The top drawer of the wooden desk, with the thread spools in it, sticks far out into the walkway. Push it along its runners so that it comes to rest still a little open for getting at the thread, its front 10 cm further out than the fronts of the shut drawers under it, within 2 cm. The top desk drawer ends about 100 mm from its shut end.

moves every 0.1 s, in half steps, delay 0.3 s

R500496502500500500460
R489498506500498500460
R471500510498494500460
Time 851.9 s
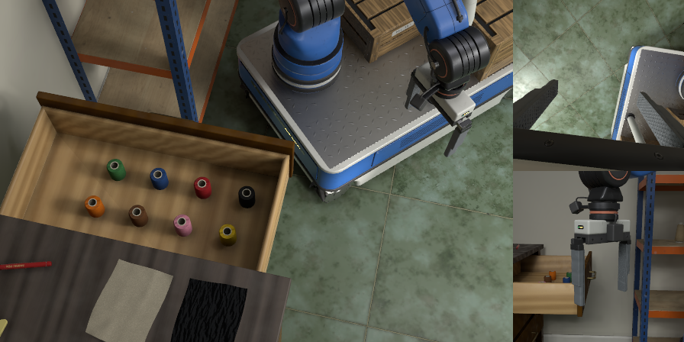C564 R588861450500600500447500585128

R448504515496490503500
R426506519497488505460
R411506525495486505460
R401508527495484505460
R398508530495482505460
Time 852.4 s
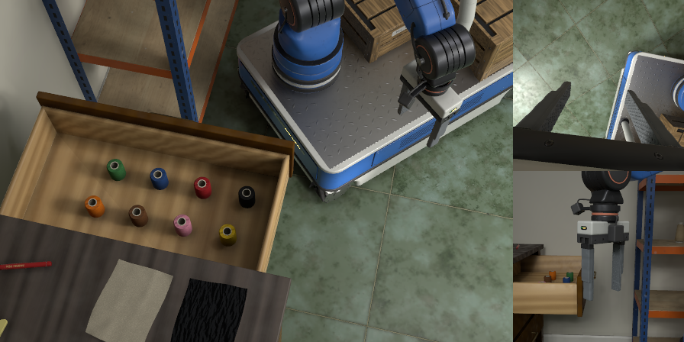C564 R577863453499600499442501581065

R397508528495482505475
R397508526495482505500
R399508525495482505500
R397508526495482507500
R397508524495484507500
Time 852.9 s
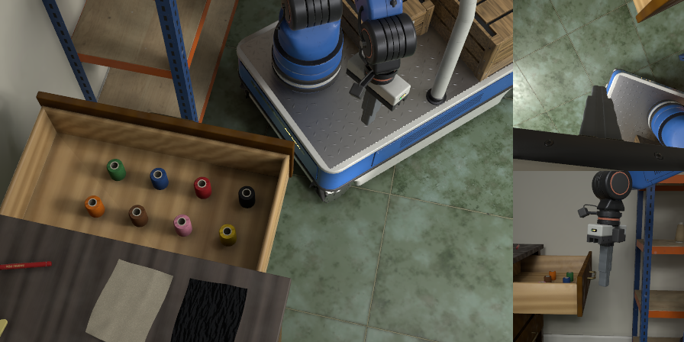C564 R550866459497600493429503571000

R397508524495484507500
R398508521495482505500
R396510522495482505500
R396508520495482507500
R396508520495482507500
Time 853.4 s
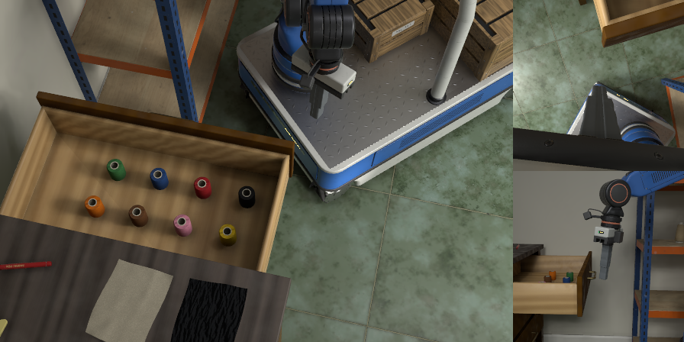C564 R522869465496599488419504558000

R397508517495484507500
R395508518495484507500
R395508518495482507500
R395508516495482507500
R397508513495484507500
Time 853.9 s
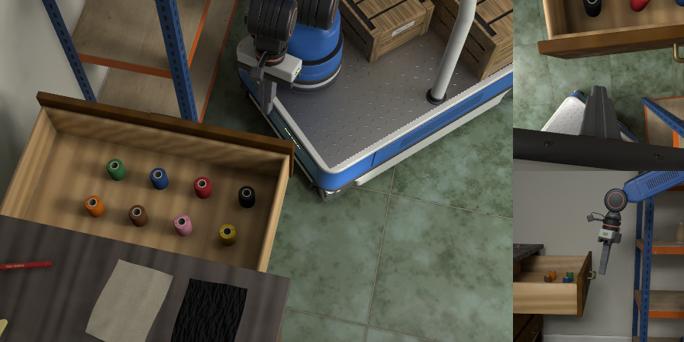C564 R494872470495598482410503544000

R396508512495484507500
R394510510495482507500
R400508511497484505500
R410506509497490505500
R424504506499494504500
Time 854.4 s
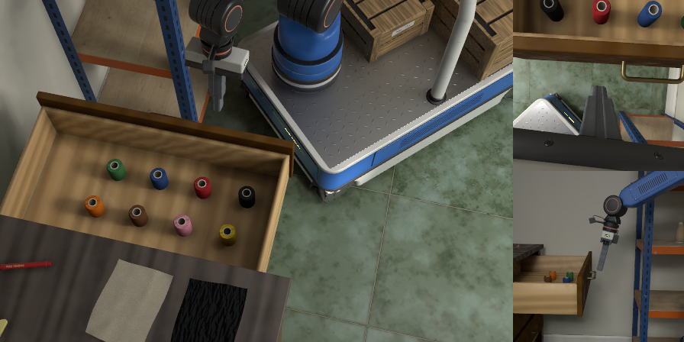C564 R466875473495597476404502528000

R438504505
R455502501
R469500500
R484500501
R494498501
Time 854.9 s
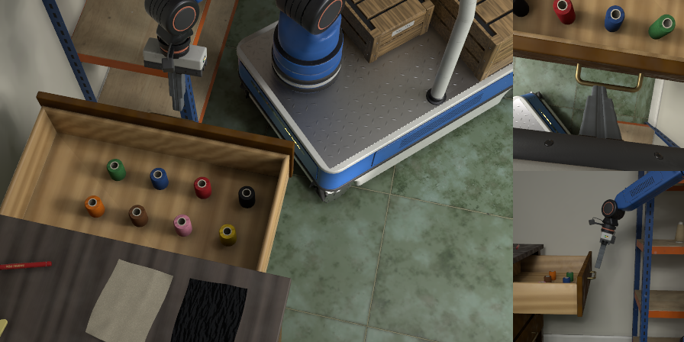C564 R447877474495597475402501522000

hold
hold
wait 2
R502496500
R504494499
hold
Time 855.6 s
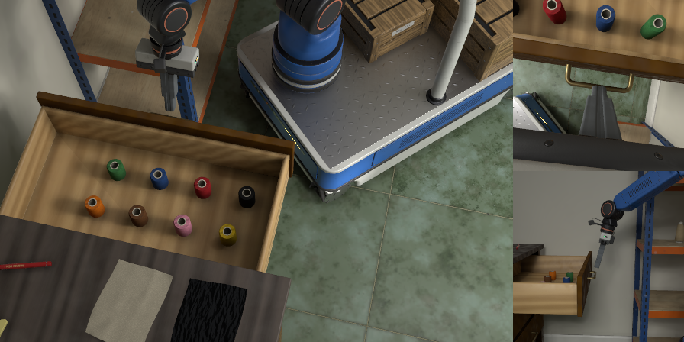C564 R444877474494597475403500523000

hold
R502496498
R499496484
R493496469
R490496461
R492496461
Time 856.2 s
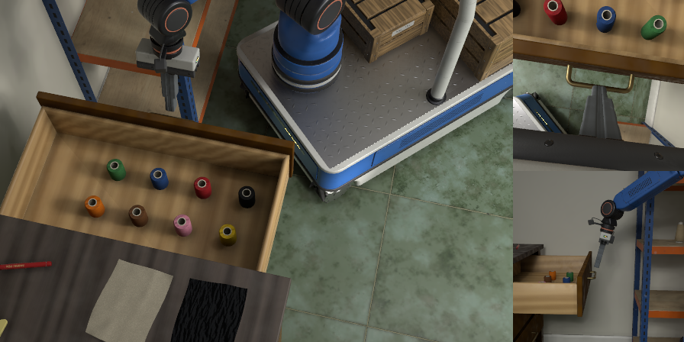C564 R444877474494597475403500523000

R491498457
R489496447
R484496432
R481496420
R480496412
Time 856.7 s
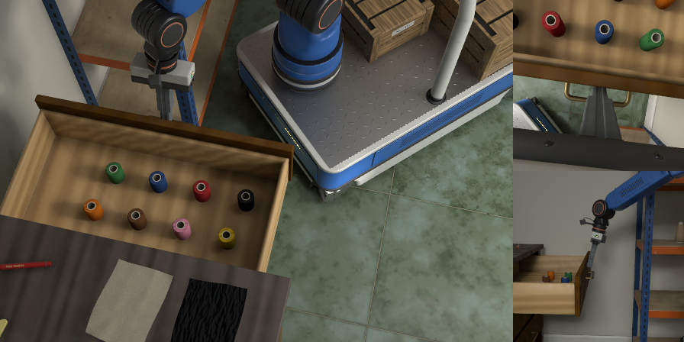C564 R442877462495597476403500523000

R477496409
R476496405
R476496405
R476496405
R476496407
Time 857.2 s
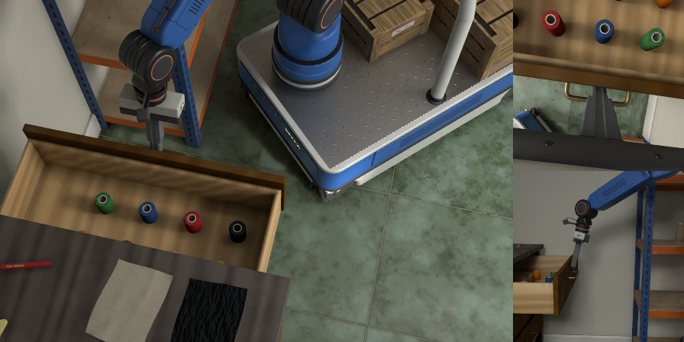C564 R437877441495597477403500522000

R480496416
R483496428
R486496444
R489496455
R493496469
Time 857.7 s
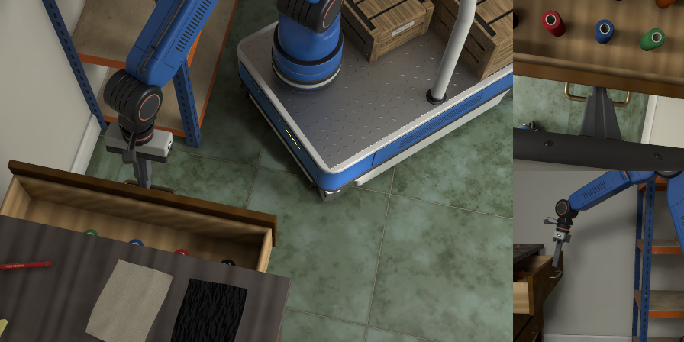C564 R432877422495597477403500522000

R495496477
hold
hold
hold
R504492507496500501540
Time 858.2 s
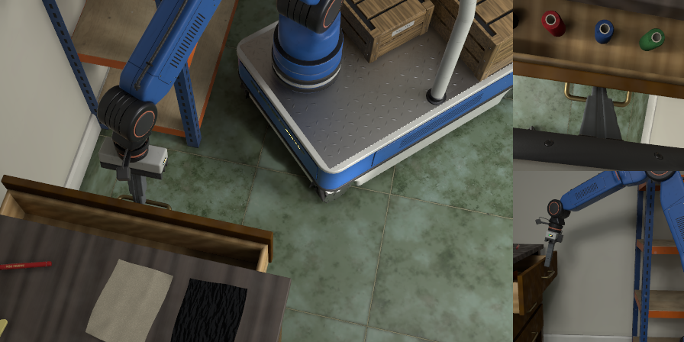C564 R430877414495597477403500523000

R507486523496500501540
R511472545496500501540
R514456556498500500540
R517440562500500500540
R517432560500500500540
R515434550500500500540
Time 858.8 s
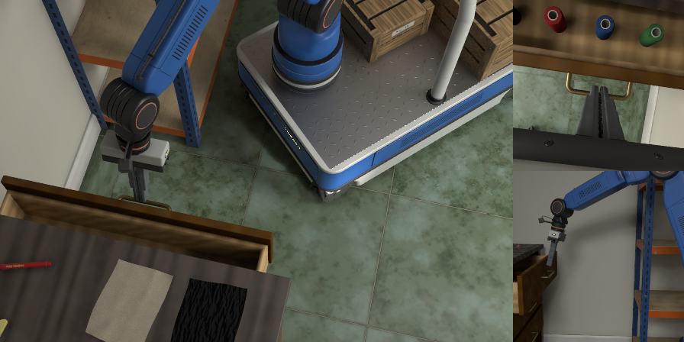C564 R432873420494597475403500523033

R509446535500500500540
R506460521502500500530
R505474513
R504486507
hold
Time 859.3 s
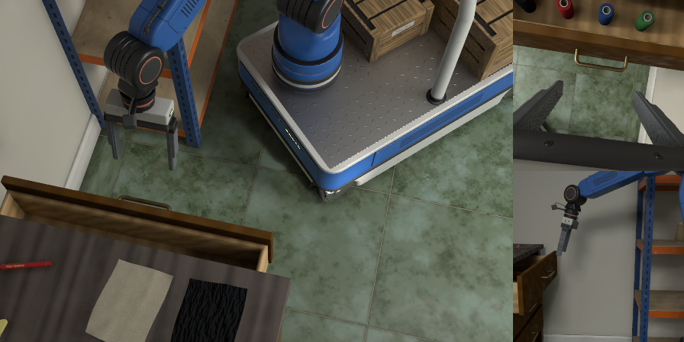C564 R435859432494596474403500522121

hold
R502496500
hold
hold
hold
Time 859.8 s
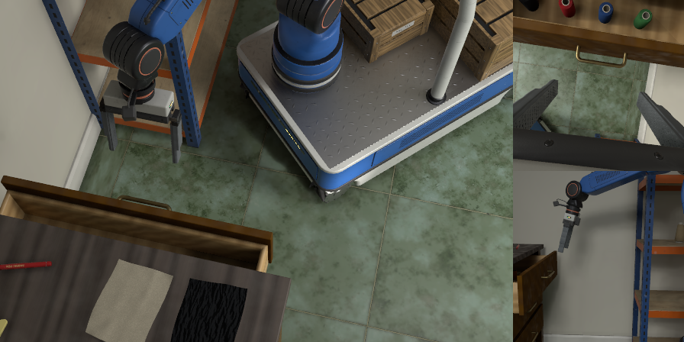C564 R435856434494597475403500523128

hold
hold
hold
hold
hold
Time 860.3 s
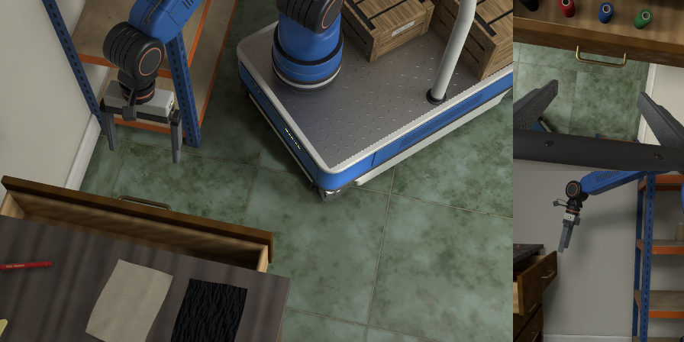C564 R435856434494597475403500523128

done
